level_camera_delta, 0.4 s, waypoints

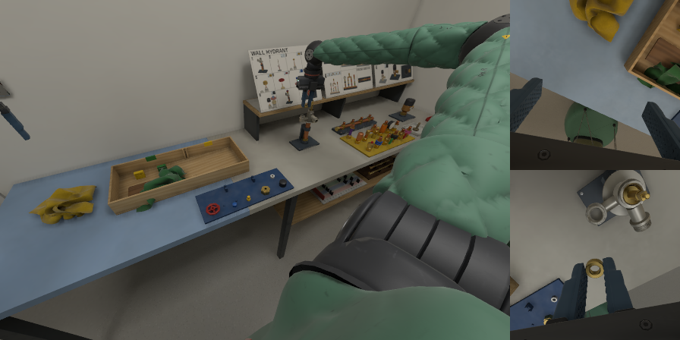R 245 361 886, -1 100 0, 99 1 13, 19. L -653 263 397, 0 100 0, 74 0 67, 110. Head -42 41. Camera 1410, 0 66 75, 100 0 0

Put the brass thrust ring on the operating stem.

R542479558500485499481 L500500500500500500500
